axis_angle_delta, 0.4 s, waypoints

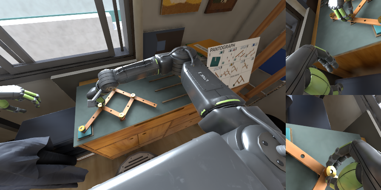R 450 89 56, 0 0 -100, 62 79 0, 16, tips 13 29 124, 25 59 125, 7 61 126, -10 43 56, -22 42 50. L 486 363 133, 0 0 -100, -34 94 0, 33, tips 15 -23 124, 23 -71 126, 6 -70 125, -10 -40 66, -21 -39 59. Base. Head -21 51. Camera 95 -25 500, 58 -23 -78, -36 -93 0

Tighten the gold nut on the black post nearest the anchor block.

right position: 0.0 0.0 0.1; rotation: 0.04 -0.02 -1.00 7.1; gripper: 0.1; thumb: 1.0 2.8 -1.1; index: -0.4 -1.3 -0.5; middle: -0.2 -1.7 -0.9; ring: 0.0 0.0 0.0; little: 0.1 0.0 0.0
left position: -0.1 0.0 0.1; gripper: 3.2; thumb: 0.0 0.0 0.0; index: 0.0 0.0 0.0; middle: 0.0 -0.1 0.0; ring: 0.0 0.0 0.0; little: 0.1 0.0 -0.1
base: 0.0 0.0 0.0
head: 0.1 0.0
